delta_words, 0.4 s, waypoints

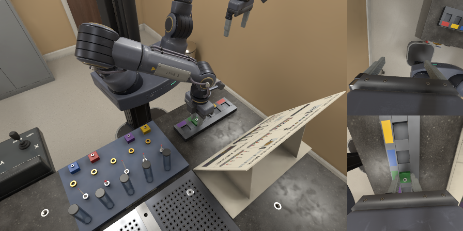R 89 625 502, 0 100 0, 58 0 -82, 29. L 264 425 848, 0 100 0, -74 0 -67, 110. Base. Camera 664, 0 77 64, 100 0 0

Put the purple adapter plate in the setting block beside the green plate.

R left 1 up 2 tipaway 0 open 15 L left 1 tipaway 0 B500500501
